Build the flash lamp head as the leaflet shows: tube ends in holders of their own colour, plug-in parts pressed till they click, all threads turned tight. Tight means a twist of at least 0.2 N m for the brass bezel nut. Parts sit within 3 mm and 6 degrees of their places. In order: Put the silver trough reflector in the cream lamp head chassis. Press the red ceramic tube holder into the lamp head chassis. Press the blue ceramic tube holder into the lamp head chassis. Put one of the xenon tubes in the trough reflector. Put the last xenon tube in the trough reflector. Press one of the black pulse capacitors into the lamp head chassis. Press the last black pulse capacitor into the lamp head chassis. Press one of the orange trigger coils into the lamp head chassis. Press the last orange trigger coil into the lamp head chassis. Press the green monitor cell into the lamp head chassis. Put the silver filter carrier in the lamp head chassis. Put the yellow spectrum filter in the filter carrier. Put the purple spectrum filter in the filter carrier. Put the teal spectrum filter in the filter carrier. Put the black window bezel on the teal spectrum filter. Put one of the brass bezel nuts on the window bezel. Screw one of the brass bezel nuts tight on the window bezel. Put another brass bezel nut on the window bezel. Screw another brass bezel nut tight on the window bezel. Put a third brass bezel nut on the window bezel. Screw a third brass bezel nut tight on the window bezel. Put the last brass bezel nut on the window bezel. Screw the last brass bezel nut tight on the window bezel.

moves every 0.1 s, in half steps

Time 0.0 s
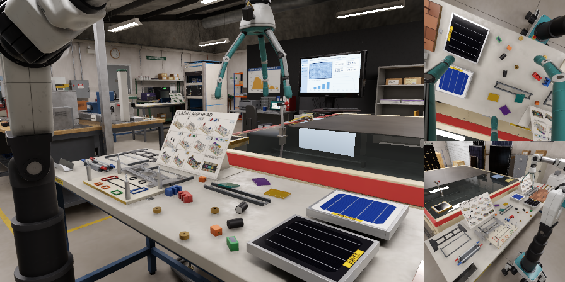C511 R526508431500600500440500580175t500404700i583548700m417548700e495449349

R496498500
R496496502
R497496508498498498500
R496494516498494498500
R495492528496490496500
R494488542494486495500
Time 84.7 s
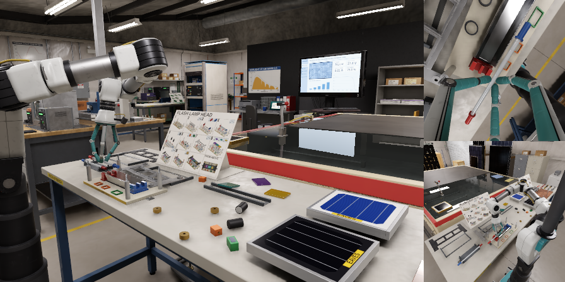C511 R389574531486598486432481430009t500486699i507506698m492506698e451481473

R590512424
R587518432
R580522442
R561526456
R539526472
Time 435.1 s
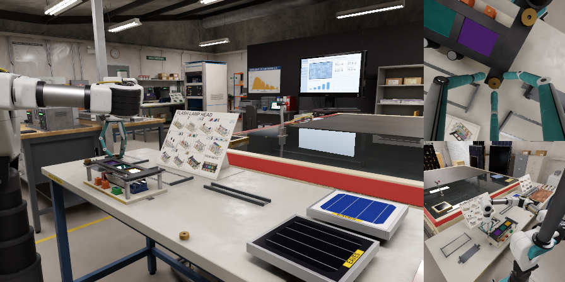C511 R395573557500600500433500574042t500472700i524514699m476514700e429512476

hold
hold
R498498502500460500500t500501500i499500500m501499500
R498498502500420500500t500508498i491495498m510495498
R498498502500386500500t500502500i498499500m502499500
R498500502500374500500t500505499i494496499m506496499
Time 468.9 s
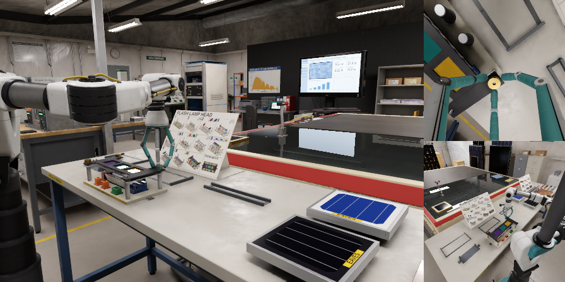C511 R449573505500600500596500473032t500478699i520511699m481511699e429510420

R498496500500350500500e499490494
R498496502500348500500
R498496502500348500500
R496498502500356500500
R496498502500396500500
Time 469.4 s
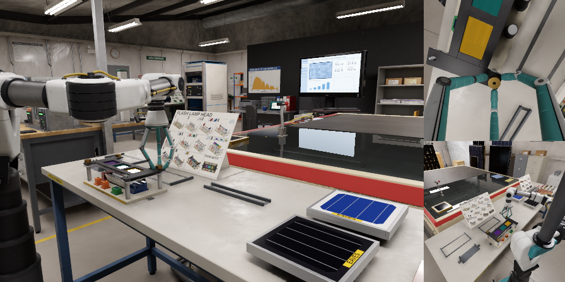C511 R449573505500600500572500569032t500478699i520511699m481511699e429508419

R498498502500440500500
hold
Rt500502500i498499500m501499500
Rt500504500i496498500m503498500
hold
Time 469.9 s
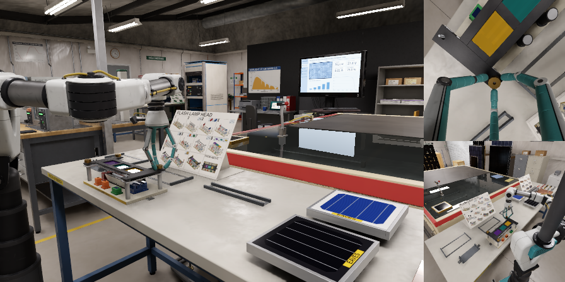C511 R450573505500600500552500586029t500479699i518510699m482510699e429508419

Rt500504500i496498500m503498500
Rt500505499i493496498m506497498
Rt500515495i481489492m518490493
Rt500513495i482490493m516491494
Rt500513495i482490493
Rt500514495i480489492m517490493
Rt500516495i478487491m520489492
Rt500519493i475486489m523487490
Rt500521492i472485487m526485488
Rt500522492i471484487m527485488
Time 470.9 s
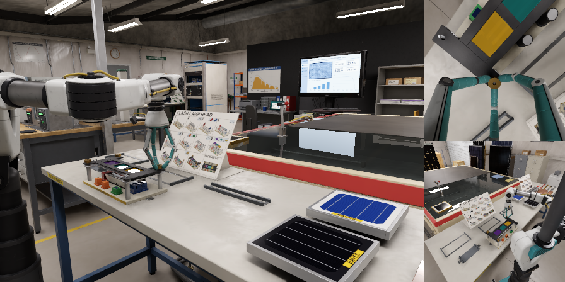C511 R449573505500600500552500585019t500484698i514508698m487507698e429508419

R498496502500524500500t500521492i472485487m526485488
R498496502500570500500
R498496502500612500500
R498496502498636500500t500518494i474488489m522486490
R498496502498646500500t500521492i471486487m526484488
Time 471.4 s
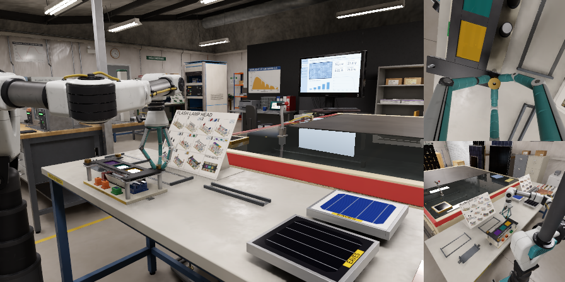C511 R449573505500600500590500543019t500484698i514507698m487508698e429509419

R498496502500650500500t500517494i475489489m522486490e500500500
R498496500500652498500t500513496i480491492m517489493
R498496500500652498500t500516495i477490491m520487491
R498496500500652500500t500519493i474488489m524485489
R498496500500650500500t500522492i471486487m527484487
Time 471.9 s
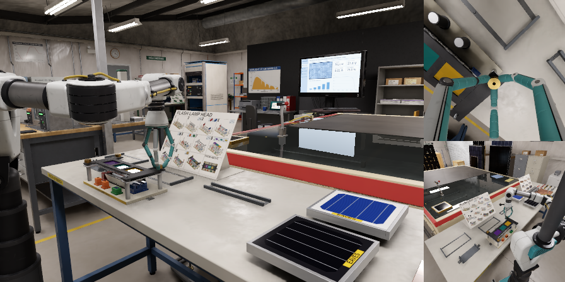C511 R449573505500600500583500444019t500484698i514508698m486507698e429510420

R498496500500650500500t500521492
R498496502500650500500t500518493i475488489m523486489
R498496502500652500500t500521493i472487488m526485488
R498496502500652500500
R498496502500652500500t500521492i472486487m527484487
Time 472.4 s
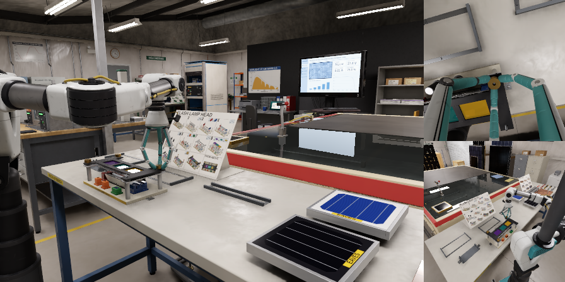C511 R449573505499600500494500400019t500484698i513508698m486508698e429511420

R498496500498652498500
R496496500498652498500t500519493i473486488m526484488e498502496
R496496502498652500500
R498496502500650500500m527483487
R498496502500650500500
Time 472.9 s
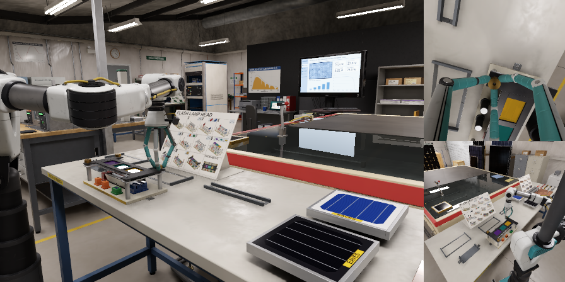C511 R449573505500600500411500455019t500485698i513508698m486508698e429512420

R498496502500650500500
R498496502500652500500t500517494i475488489m524485489
R498496502500652500500t500519493i472487487m527484487
R498496502500652498500
R498496502498652498500m527483487
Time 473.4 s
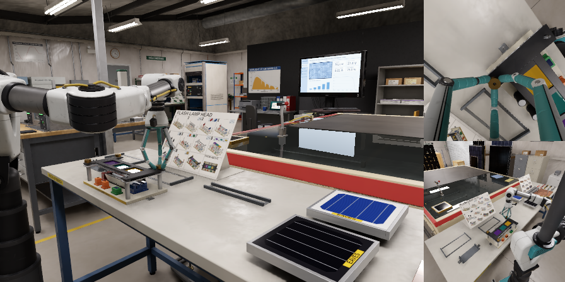C511 R449574505500600501416500554019t500485698i514508698m486508698e429515420

R498496502498652500500e500504500
R498496502500652500500
R498496502500650500500
R498496502500626500500t500510497i485493495m514491495
R498496502500582500500t500501500i499500500m500500501
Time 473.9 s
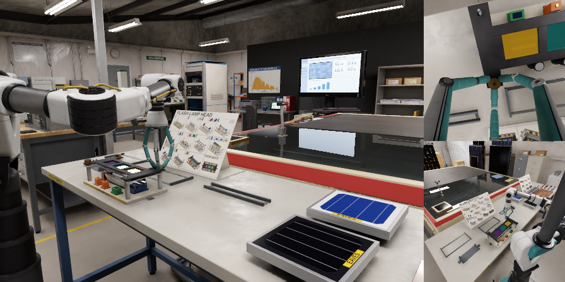C511 R449574505500600500491500600019t500484698i514508698m486508698e429516420

Rt500499500i501501500m499500500
Rt500499500i501501500m499501500
Rt500498499i501501499m498501499
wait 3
Rt500501500
hold
hold
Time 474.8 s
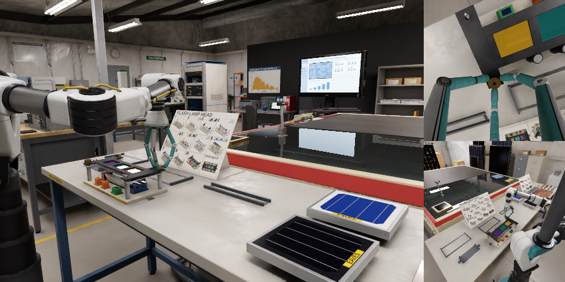C511 R449573505500600500509500600025t500481697i517510698m484510698e429516420

R498498502500454500500
R498498502500408500500
R498498502500370500500
R498496502500356500500
R498496500500352500500
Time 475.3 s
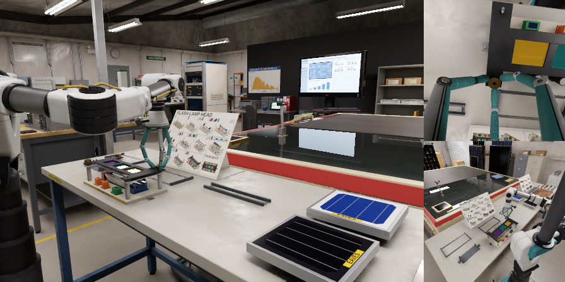C511 R449573506500600500453500588025t500482697i517510698m484510698e429515420

R498498500500350498500
R498498500500348498500
R496498502500348500500
R496496502500348500500t500499501i501501501m499500501e500486496
R498498502500350500500
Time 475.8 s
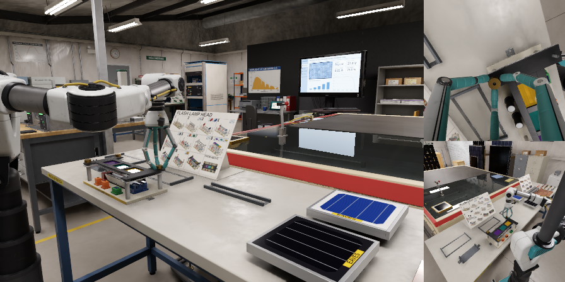C511 R449573505500600500401500515025t500482697i517510698m483510698e429514420

R498498502500350500500t500498501i502501501m498501501
R498498500500350500500t500498501
R498498500500348500500t500497501
R498498502500348500500i501501500m499501500
R496498502500348500500
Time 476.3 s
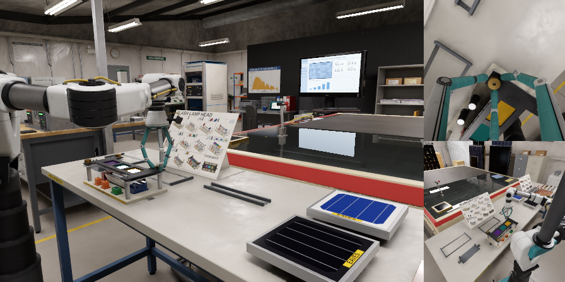C511 R449573505499600500446500416031t500478699i519511699m481511699e429512420

R498496502500348500500t500499500
R498496502500348500500
R498496502500350500500
R496498502500350500500
R496498502500350500500
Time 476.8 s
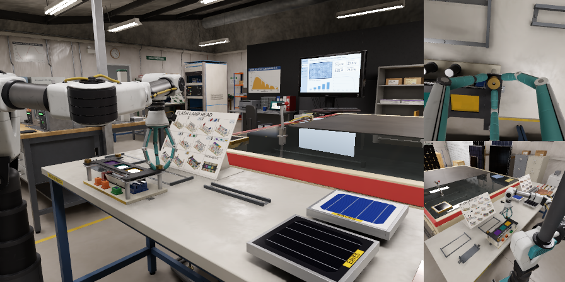C511 R450573505500600500545500411033t500477699i520512699m481512699e429511420

R496498500500348500500
R498498500500348500500e499490494
R498498502500348502500
R498498502500350502500
R498498502500350502500
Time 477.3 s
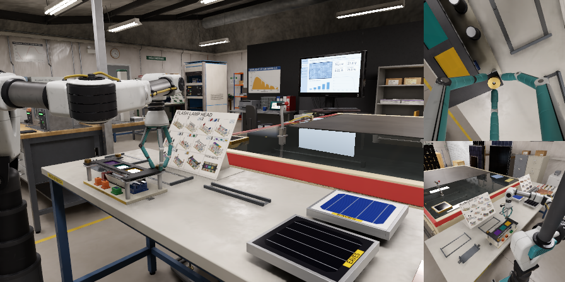C511 R449573505500600500600500494033t500477699i520512699m481512699e429509420

R498498502500350500500
R498498500500348500500
R496496502500356500500
R496498502500394500500
R496498502500440500500
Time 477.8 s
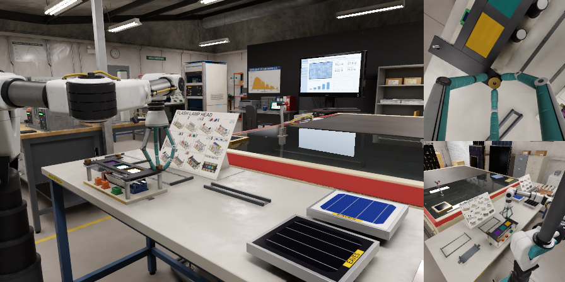C511 R449573505500600500561500580033t500477699i520512699m481512699e429508419

R498498502
Rt500502500i498499500m501499500
Rt500504500i496497500m503498500
Rt500504500
Rt500504500i496498500m503498500
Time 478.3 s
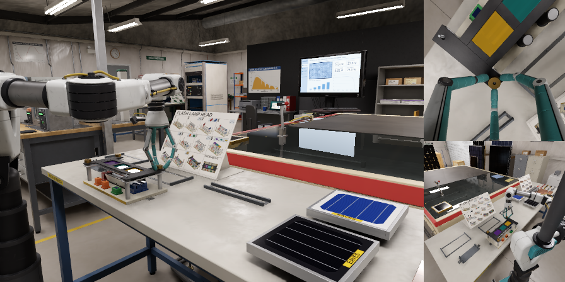C511 R449573505500600500552500586026t500481699i516509699m483510699e429508419

Rt500502499i497498499m502498499
Rt500512496i485491494m514491495
Rt500514495i482489493m517490494
Rt500512496i485491494m514493495
Rt500513496i482490493m515492494
Rt500515495i480489492m518491493
Rm517491493
Rt500514495
Rt500513496m516492494
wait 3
R498496502500544500500i481489493
R498496502500588500500
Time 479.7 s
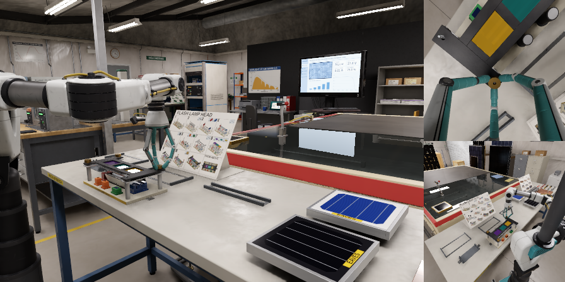C511 R449574505500600500552500585019t500484698i514508699m487507698e429509419

R498496502500624500500
R496496502500638500500e498500496
R498496502500642500500
R498496502500644498500t500513496i482490493
R498496502500646498500t500512496
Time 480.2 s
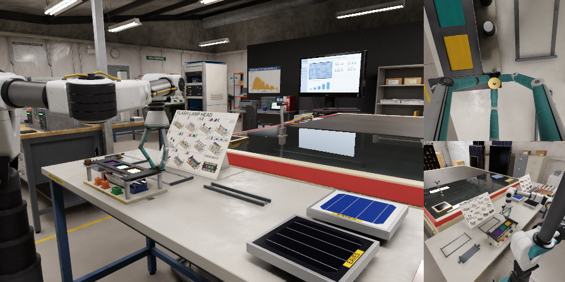C511 R449573505500600500600500508019t500483698i514508699m487507698e429509419

R498496502500646500500t500513496
R498496502500646500500t500515495i479488491m519491492
R498496502500644500500t500517494i476487490m522489491
R498496502500644500500t500518494i475486489m523489490
R498496502500640500500t500522492i471484486m527486488
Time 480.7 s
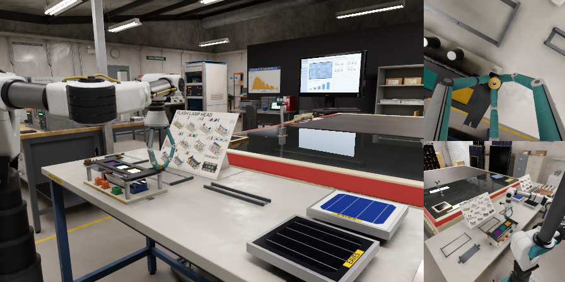C511 R449574505500600500561500421019t500484698i514508699m487507698e429511419

R500496500500620500500t500528489i464479481m535482483
R500496500498594500500m535482482
R500496498498574500500
R498496498498564498500t500527489
R498496496500562498500e497498490
